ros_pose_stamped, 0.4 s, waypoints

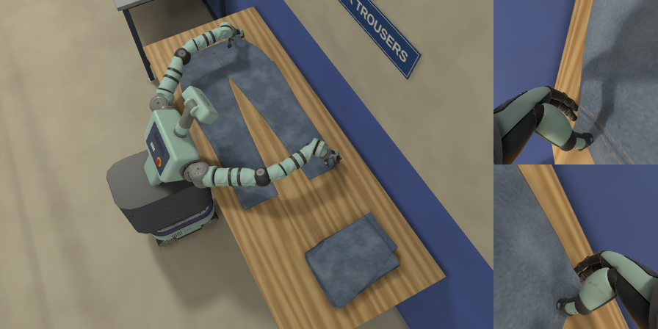R 814 -429 14, -3 -30 -95, 100 1 -3, 41, tips 13 13 105, 17 75 105, 4 59 105. L 742 558 14, -2 46 -89, -100 -1 2, 37, tips 12 -15 104, 17 -70 105, 4 -59 105. Base. Camera 102 -1025 1710, 17 41 -90, 90 -43 -3
right_pose: {position: {x: 0.8137, y: -0.4291, z: 0.0142}, orientation: {x: 0.695, y: 0.703, z: -0.116, w: 0.096}}
right_gripper: {position: 0.0411}
right_thumb: {thumb_x: 0.0130, thumb_y: 0.0132, thumb_z: 0.1049}
right_index: {index_x: 0.0170, index_y: 0.0749, index_z: 0.1051}
right_middle: {middle_x: 0.0036, middle_y: 0.0589, middle_z: 0.1055}
left_pose: {position: {x: 0.7420, y: 0.5578, z: 0.0143}, orientation: {x: -0.688, y: 0.685, z: 0.177, w: 0.160}}
left_gripper: {position: 0.0366}
left_thumb: {thumb_x: 0.0122, thumb_y: -0.0154, thumb_z: 0.1042}
left_index: {index_x: 0.0166, index_y: -0.0702, index_z: 0.1052}
left_middle: {middle_x: 0.0037, middle_y: -0.0591, middle_z: 0.1052}
base: {forward: 0.0000, left: 0.0000, turn_left: 0.000}

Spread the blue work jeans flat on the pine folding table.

right_pose: {position: {x: 0.8080, y: -0.4295, z: 0.0116}, orientation: {x: 0.694, y: 0.704, z: -0.120, w: 0.092}}
right_gripper: {position: 0.0279}
right_thumb: {thumb_x: 0.0130, thumb_y: 0.0198, thumb_z: 0.1044}
right_index: {index_x: 0.0178, index_y: 0.0696, index_z: 0.1054}
right_middle: {middle_x: 0.0037, middle_y: 0.0499, middle_z: 0.1051}
left_pose: {position: {x: 0.7357, y: 0.5593, z: 0.0115}, orientation: {x: -0.688, y: 0.686, z: 0.180, w: 0.157}}
left_gripper: {position: 0.0150}
left_thumb: {thumb_x: 0.0124, thumb_y: -0.0205, thumb_z: 0.1042}
left_index: {index_x: 0.0175, index_y: -0.0657, index_z: 0.1053}
left_middle: {middle_x: 0.0037, middle_y: -0.0514, middle_z: 0.1052}
